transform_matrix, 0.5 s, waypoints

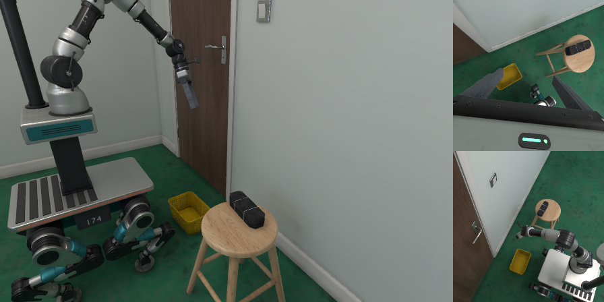R 539 -88 774, 16 -34 -93, -55 -81 20, 128. Camera -41 -1198 1120, 52 74 -43, 82 -57 2
matrix: 0.816 -0.554 0.163 0.539 -0.482 -0.809 -0.337 -0.088 0.318 0.196 -0.927 0.774; gripper: 0.128

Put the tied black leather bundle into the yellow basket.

matrix: 0.549 -0.822 0.151 0.532 -0.640 -0.530 -0.557 -0.204 0.538 0.209 -0.816 0.704; gripper: 0.125
